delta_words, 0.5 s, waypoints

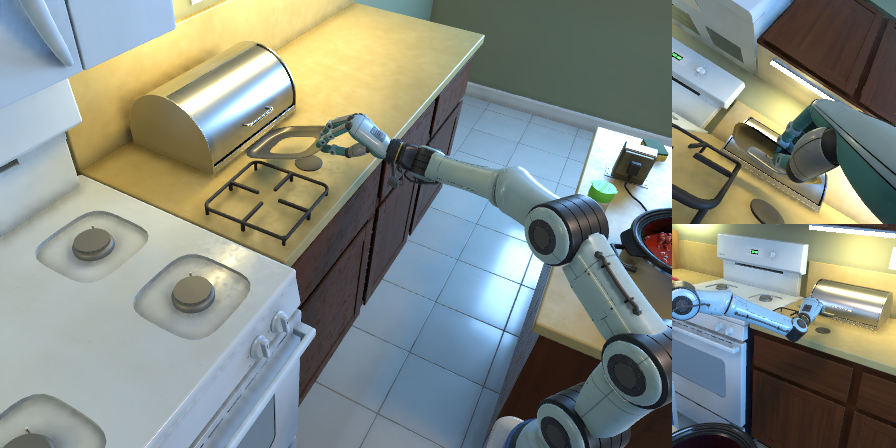R 17 734 1140, -83 47 29, -45 -88 16, 0, tips 19 46 146, 27 60 149, 6 59 148, -14 59 145, -33 59 130. Camera 838, 4 66 75, 100 -6 0

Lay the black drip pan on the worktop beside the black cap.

R right 70 down 12 away 119 cw 4t499524490i496482492m500495497r500497499l502499499
